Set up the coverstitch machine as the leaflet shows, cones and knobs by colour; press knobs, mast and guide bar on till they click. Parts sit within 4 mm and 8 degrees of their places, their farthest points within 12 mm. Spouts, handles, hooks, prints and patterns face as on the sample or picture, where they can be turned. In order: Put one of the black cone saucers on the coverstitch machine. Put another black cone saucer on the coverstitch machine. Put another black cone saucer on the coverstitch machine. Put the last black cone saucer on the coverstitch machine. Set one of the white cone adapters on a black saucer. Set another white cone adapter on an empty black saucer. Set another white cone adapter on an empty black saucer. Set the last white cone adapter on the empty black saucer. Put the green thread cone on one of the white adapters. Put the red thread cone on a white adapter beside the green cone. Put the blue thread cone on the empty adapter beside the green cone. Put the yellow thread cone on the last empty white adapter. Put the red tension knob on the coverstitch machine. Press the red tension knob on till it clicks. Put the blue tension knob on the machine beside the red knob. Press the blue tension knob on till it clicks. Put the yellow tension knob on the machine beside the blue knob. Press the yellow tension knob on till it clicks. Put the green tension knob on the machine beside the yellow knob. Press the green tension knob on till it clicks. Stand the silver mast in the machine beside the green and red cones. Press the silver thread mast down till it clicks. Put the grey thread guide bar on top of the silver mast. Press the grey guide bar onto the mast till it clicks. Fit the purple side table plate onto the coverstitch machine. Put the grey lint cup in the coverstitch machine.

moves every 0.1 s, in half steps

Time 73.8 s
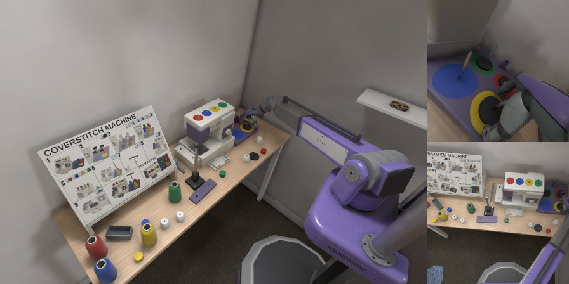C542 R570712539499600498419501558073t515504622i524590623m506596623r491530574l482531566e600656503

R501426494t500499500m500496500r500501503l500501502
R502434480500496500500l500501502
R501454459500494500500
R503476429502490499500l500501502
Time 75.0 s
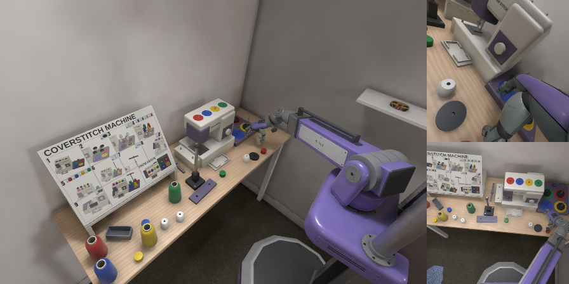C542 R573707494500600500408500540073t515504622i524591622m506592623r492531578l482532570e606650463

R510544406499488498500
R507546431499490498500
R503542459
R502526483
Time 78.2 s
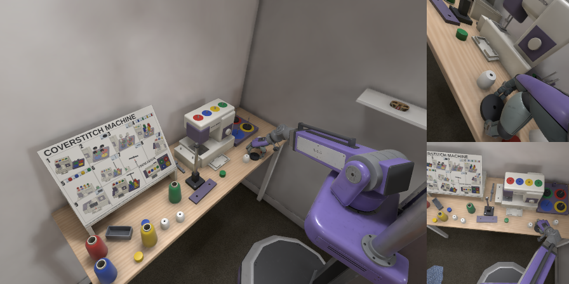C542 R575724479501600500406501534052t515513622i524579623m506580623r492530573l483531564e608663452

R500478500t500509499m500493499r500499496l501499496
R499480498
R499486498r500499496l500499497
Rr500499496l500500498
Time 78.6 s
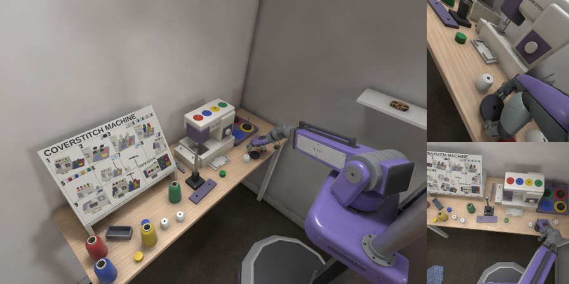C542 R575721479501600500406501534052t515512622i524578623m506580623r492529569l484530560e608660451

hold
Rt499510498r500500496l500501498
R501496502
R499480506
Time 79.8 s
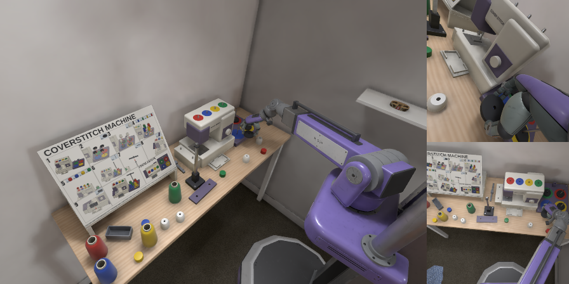C542 R563697500501600500406501534052t514512622i524578623m506580623r492529564l483531556e597642471

R453446585
R455460581501500502500
R460478569
R471500548
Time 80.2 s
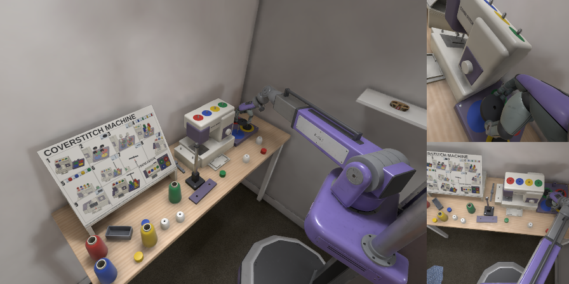C542 R554689516501600500406501534052t514512622i524578623m506580623r492529564l483531556e589636487

R485516527
R496516511
Rt501510498r499500498
hold
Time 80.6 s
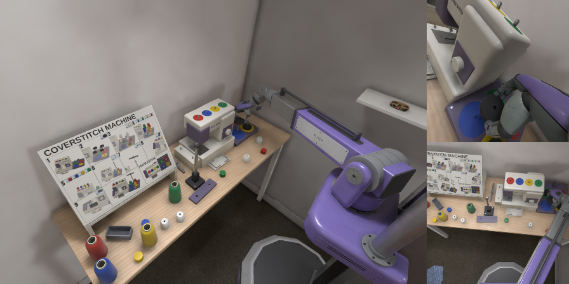C542 R552692520501600500406501534052t515512622i524578623m506580623r492529564l483531556e587638491

R500498497
hold
hold
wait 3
R502508499
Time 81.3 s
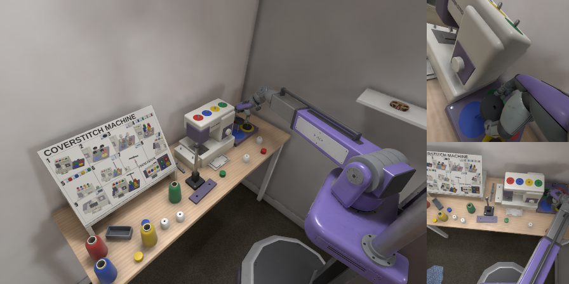C542 R551692520501600500406501534052t515512622i524578623m506580623r492529564l483531556e587638490

R503520500
R503528500
R502530499
R500546497
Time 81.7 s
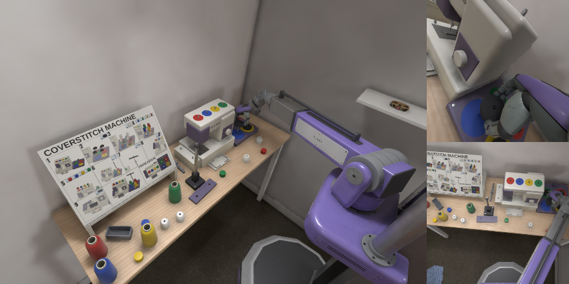C542 R552698520501600500406501534052t515512622i524578623m506580623r492529564l483531556e587642491

R502560499
R500572500
R500574500
R500562497
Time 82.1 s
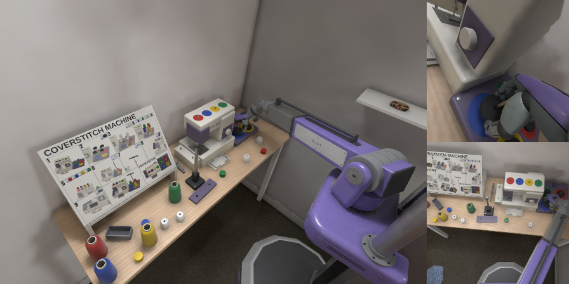C542 R552712520501600500406501534052t515512622i524578623m506580623r492529564l483531556e587653491

R502544499t500507499i499495500m500495500r500500499
R502524499t500503500i500498500m500498500
R502510499t500499500i500501500m500500499r499500500
R502502499m500500499r499500500
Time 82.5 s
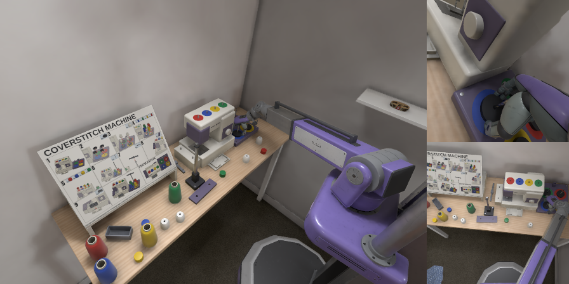C542 R552716520501600500406501534054t515511622i524580623m506581623r492529565l483531556e587659491

Rt500499500i500501500m500501500r500500499
Rt500499500i500501500m500501500r500500499
Rt500496500i500503500m500503500
Rt500492500i500508500m500506500r500500503l500499504
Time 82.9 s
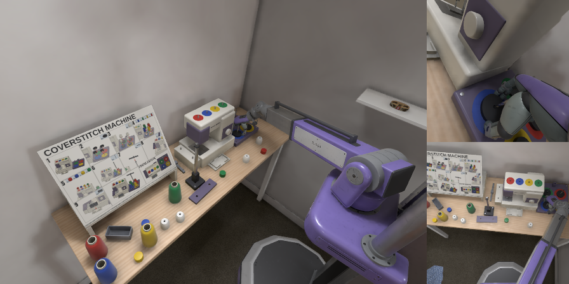C542 R552716520501600500406501534058t515510622i524582623m506584623r492529565l483531556e587659491

Rt500490499i500508499m500507500r500501507l500500505
Rt500492499r500501505l500501510
Rt500495499r500501503l500501508
R500484500t500502500r500501503l500500503
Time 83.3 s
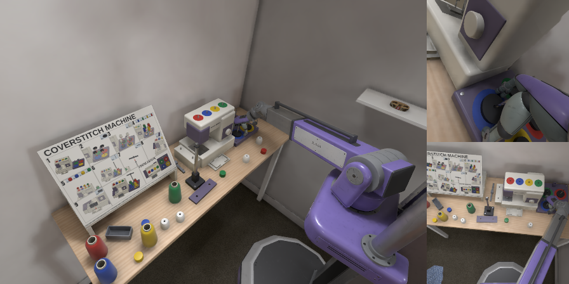C542 R552716520501600500406501534074t515501621i524589623m506589623r492530572l482531565e587659491

R500466500t500500501m500499500r499502506l500501506
R502436499t500503501i499497500m500495500
R500410497t500505500i499493500
R502392493t500509500i500495500m500495500r500500501l500501502
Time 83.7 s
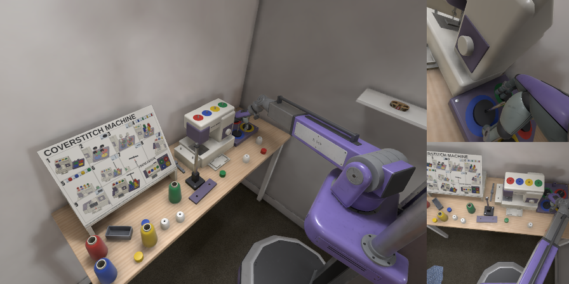C542 R552703520501600500406500534065t515505622i523585623m506585623r491532578l482532570e587650491

R503382490500502500500t500511500i500495500m500495500
R504378486500506500500t500505500i500499500m500499500
R505376483500506500500t500502500i500496500m500497500r500499498l501500499
R502378480500506503500t500497500i500498500r500500499l501500501
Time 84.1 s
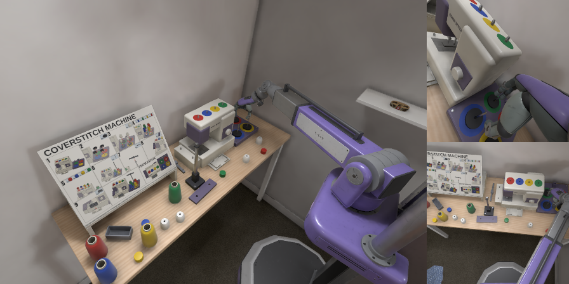C542 R552680517501600500407500537054t515512622i524581623m506582623r491531578l482532570e588630487

R499380476500506503500t500501500i500498500
R492386468498508501500t500501500
R486392460500506500500t500506499i500497500m500497500r500499498l500500499
R472412448500504500500t500502500i500499500m501500500r500499500l500501500
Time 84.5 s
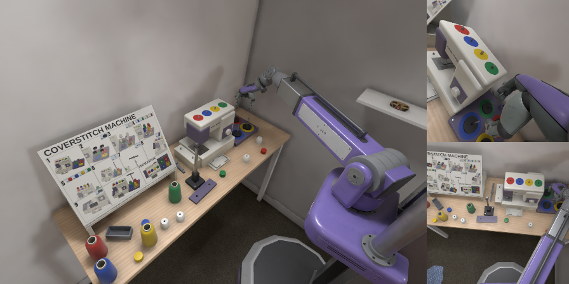C542 R550658511500600501409500541049t515515622i524579623m506579623r491531578l482532570e587612480

R461434437500504500500t500502500i500499500m500499500
R447458422i500501500m500501500
R437476410
R429490400i500501500r500500499
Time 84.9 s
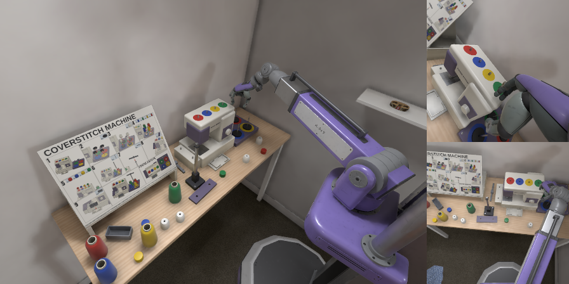C542 R540651495500600501409500542049t515516622i524579623m506580623r491531579l482533570e579604467

R428496402
R428500402t500499500
R428502402498502501500
R429502400
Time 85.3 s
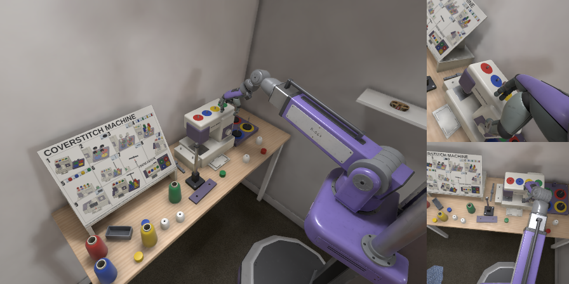C542 R525651476500600500410500543050t515515622i524580623m506580623r491531578l482533570e569604450

R431502402
R431504402
R431504402
R429506400
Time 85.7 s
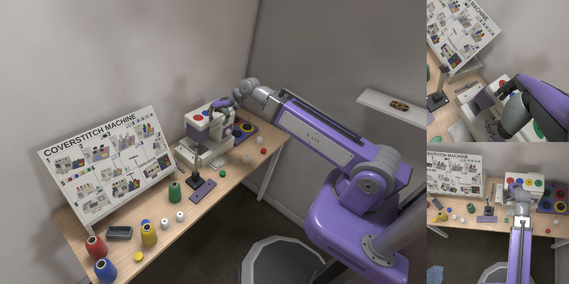C542 R511652457500600500410500543050t515515622i524580623m506580623r491531578l482533570e558605433

R431506402
R431510402500500500500
R432510401
R435516401
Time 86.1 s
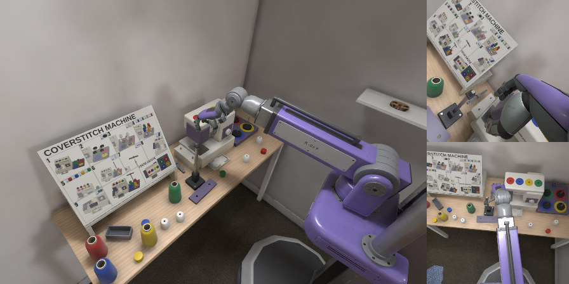C542 R498654437501600501410500544050t515515622i524580623m506580623r491531578l482533570e547606417

R439522400
R445532401
R452540400
R462552403
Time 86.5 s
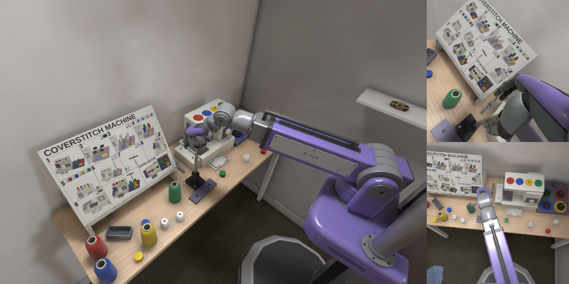C542 R487661417501600501410500544050t515515622i524580623m506580623r491531578l482533570e538611402

R470564404
R477574409498502501500
R482578412
R485582416
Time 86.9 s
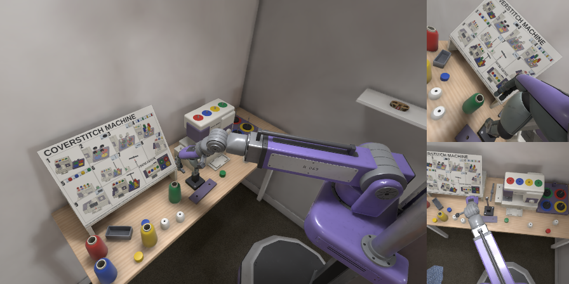C542 R482676400500600501410500544050t515515622i524580623m506580623r491531578l482533570e533623387

R487586419498502501500
R488590423
R488592426
R488594433500502500500
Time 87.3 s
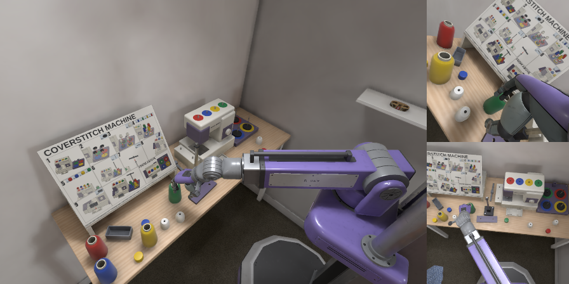C542 R479694384500600500411500545050t515515622i524580623m506580623r491531578l482533570e531637374

R489596440
R492588458498502501500
R496570475
R500542490
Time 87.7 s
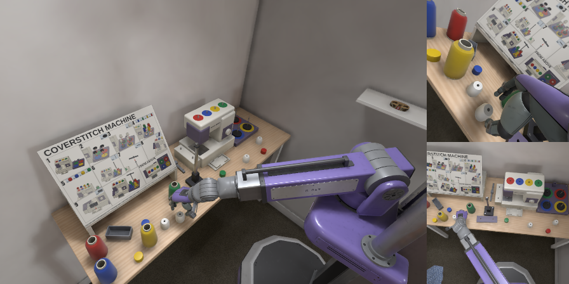C542 R477710376500600500412500547050t515515622i524580623m506580623r491531578l482533570e528651367

hold
hold
hold
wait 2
R502498503
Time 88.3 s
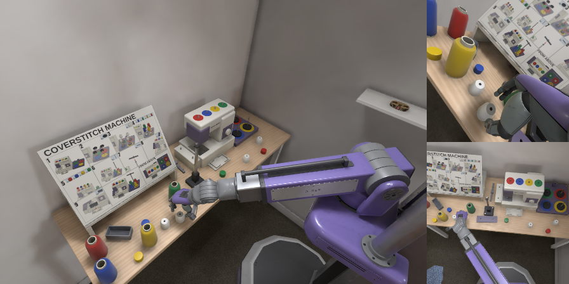C542 R478711376500600500411500547050t515515622i524580623m506580623r491531578l482533570e528653366

hold
R502498503
hold
R501498502
hold
R501504502
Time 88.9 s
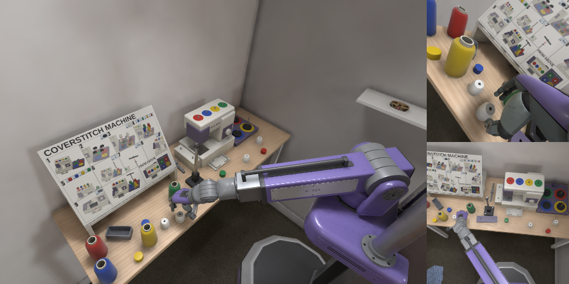C542 R478711377500600500412500547050t515515622i524580623m506580623r491531578l482533570e528653367

R500516503
R498528504
R498536501
R500536500
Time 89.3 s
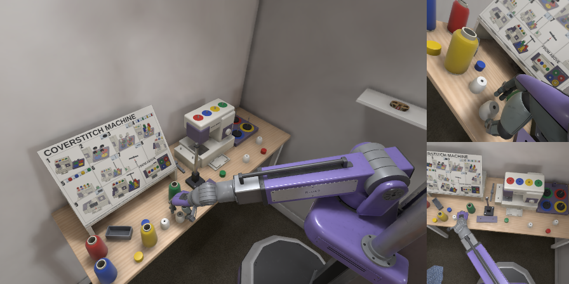C542 R477717377500600500411500547050t515515622i524580623m506580623r491531578l482533570e527657367

R503532500
R501524502t500503500i500497500m500497500
R501514502t500506500i500494500m500494500
R501508502t500509500i500491500m500491500
